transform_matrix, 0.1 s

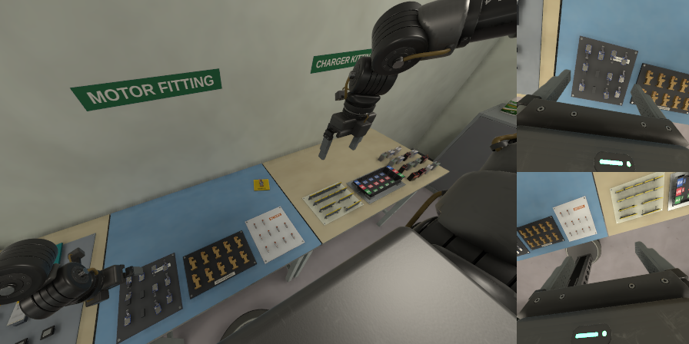R 392 -444 468, 3 1 -100, -5 -100 -1, 110. L 437 292 183, 31 0 -95, 0 -100 0, 110. Base. Camera 123 -36 797, 63 -31 -71, -44 -90 0
right matrix: 0.998 -0.049 0.029 0.392 -0.049 -0.999 0.006 -0.444 0.029 -0.007 -1.000 0.468; gripper: 0.110
left matrix: 0.952 0.001 0.307 0.437 0.000 -1.000 0.002 0.292 0.307 -0.002 -0.952 0.183; gripper: 0.110
base: 0.000 0.000 0.000

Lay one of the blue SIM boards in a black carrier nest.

right matrix: 0.993 -0.101 0.057 0.380 -0.102 -0.995 0.019 -0.468 0.055 -0.025 -0.998 0.454
